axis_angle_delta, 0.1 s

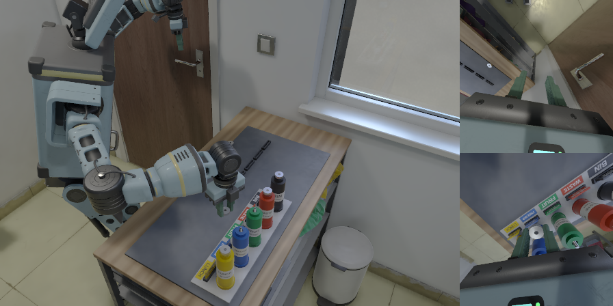R 409 -544 178, 0 0 -100, 91 41 0, 27. L 404 267 358, 8 -1 -100, 17 99 0, 39. Base. Camera 242 -1277 1025, 18 75 -64, 97 -24 0

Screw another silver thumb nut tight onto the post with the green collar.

right position: 3.9 -0.8 3.2; rotation: -0.02 -0.07 1.00 7.0; gripper: 2.1
left position: 0.0 0.0 0.0
base: 0.0 0.0 0.0
